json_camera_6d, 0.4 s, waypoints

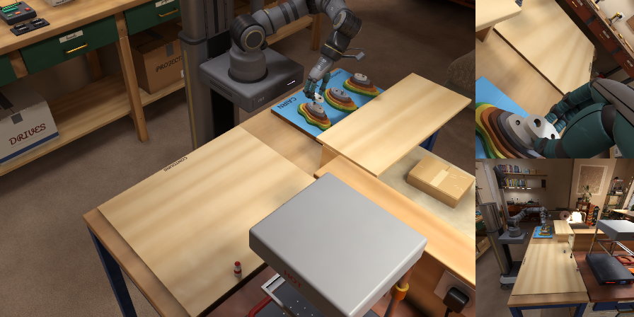R 238 -191 1368, 2 73 69, -81 41 -41, 17, tips 12 25 104, 17 55 105, 3 54 105. Base. Camera 916, -2 -73 -69
{"arm": {"position": [0.238, -0.191, 1.368], "rotation": [0.585, 0.548, -0.598, -0.811, 0.414, -0.414], "gripper": 0.017, "thumb": [0.012, 0.025, 0.104], "index": [0.017, 0.055, 0.105], "middle": [0.003, 0.054, 0.105]}, "base": [0.000, 0.000, 0.000]}

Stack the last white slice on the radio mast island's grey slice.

{"arm": {"position": [0.238, -0.191, 1.368], "rotation": [0.592, 0.545, -0.594, -0.806, 0.419, -0.418], "gripper": 0.002, "thumb": [0.015, 0.043, 0.098], "index": [0.017, 0.042, 0.101], "middle": [0.003, 0.048, 0.103]}, "base": [0.000, 0.092, 0.001]}
